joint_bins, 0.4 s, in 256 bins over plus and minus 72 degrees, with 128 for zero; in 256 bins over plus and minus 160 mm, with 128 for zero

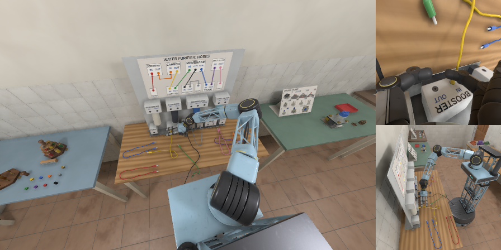R joints 45 89 56 97 -78 29 -44, 752 78 867, 18 45 -87, 3 88 47, 23, tips 0 -24 158, 30 124 157, 0 23 160, -30 119 162. Torso joints 742. Base. Head -16 50. Camera 15 182 1890, 62 -18 -77, -28 -96 0

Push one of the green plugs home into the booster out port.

119 112 117 148 95 130 145 40 128 128 128 128 128 128 128 128 128 128 128 128 131 128 128 128 128 128
